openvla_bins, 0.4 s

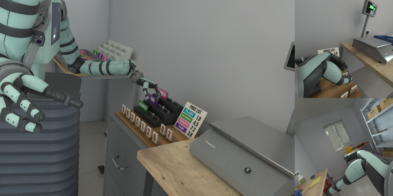R -119 16 323, 91 40 -12, -20 16 -97, 81, tips 13 -10 103, 18 89 104, 3 90 105. L 25 0 1076, 16 86 -48, -94 -2 -35, 23, tips 13 -21 104, 18 -56 105, 4 -57 105. Base. Camera 1276, 11 -93 -34

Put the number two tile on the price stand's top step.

128 128 128 128 128 128 255 128 128 128 128 128 128 128 128 128 118 191 151 163 104 131 66 128 132 130 128 124 130 128 127 129 128 128 128
